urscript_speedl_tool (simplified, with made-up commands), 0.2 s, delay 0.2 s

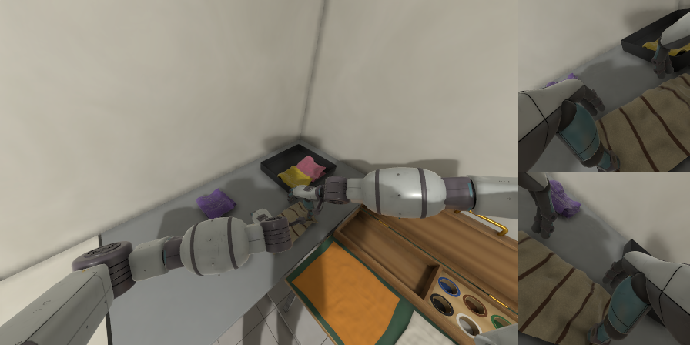R 197 670 496, 5 100 6, -61 -1 79, 92, tips 21 2 153, 30 114 154, 6 114 154. L 35 671 379, 13 99 10, 53 1 -85, 92, tips 21 -2 153, 30 -114 155, 6 -114 155. Base. Head -10 42. Camera 1514, 0 67 74, 100 0 0

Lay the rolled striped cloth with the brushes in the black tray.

right: speedl(in_tool([0.003, -0.001, 0.023, 0.00, 0.03, 0.00]), a=5)
right: rq_move(59)
right: set_thumb([0.000, 0.000, 0.000])
right: set_index([0.000, 0.000, 0.000])
right: set_middle([0.000, 0.000, 0.000])
left: speedl(in_tool([-0.005, -0.001, 0.027, 0.02, 0.05, -0.04]), a=5)
left: rq_move(58)
left: set_thumb([0.000, 0.000, 0.000])
left: set_index([0.000, 0.000, 0.000])
left: set_middle([0.000, 0.000, 0.000])
set_base([0.000, 0.000, 0.00])
set_head([0.00, 0.00])
